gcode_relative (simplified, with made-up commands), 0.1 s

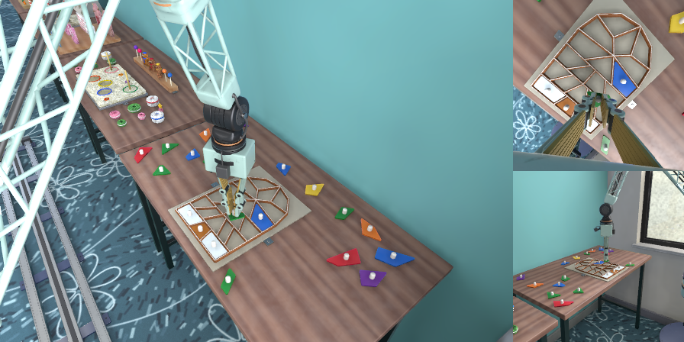R 648 246 92, 0 -2 -100, 57 -82 1, 13. Base. Camera 278 -363 863, 45 60 -66, 80 -60 0

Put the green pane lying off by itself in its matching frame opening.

G91 G1 X3.9 Y18.4 Z-2.6 A-0.2 B0.4 C4.2 S11.6
